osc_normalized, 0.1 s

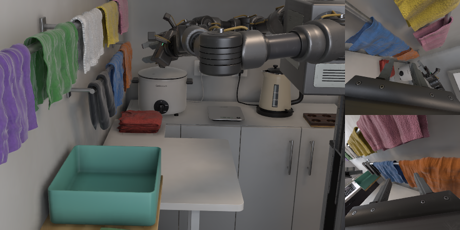R 623 -329 349, 74 63 -22, 61 -77 -17, 60. L 602 -14 373, 61 -74 -29, -36 -58 73, 45. Base. Camera 497 1540 645, 2 -95 -30, -100 -2 1

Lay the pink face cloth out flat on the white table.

[0.017, -0.036, 0.036, 0.012, -0.030, 0.013, 0.13, 0.026, -0.027, 0.030, 0.043, -0.110, -0.014, 0.31, 0.000, 0.000, 0.000]
